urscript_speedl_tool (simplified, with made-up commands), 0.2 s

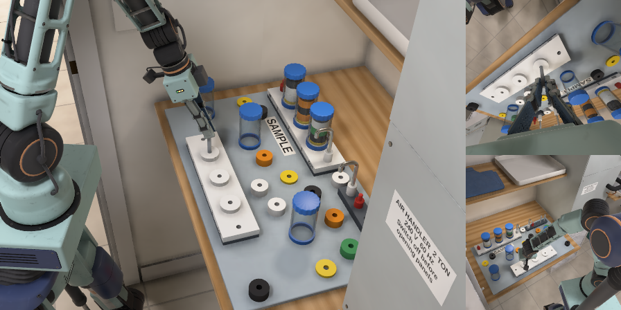R -54 860 1017, 34 94 -2, 6 0 100, 9. Base. Camera 989, 0 68 73, 100 -1 0

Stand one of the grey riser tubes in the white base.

speedl(in_tool([0.000, 0.000, 0.000, 0.00, 0.00, 0.00]), a=5)
rq_move(215)
set_base([0.000, 0.000, 0.00])
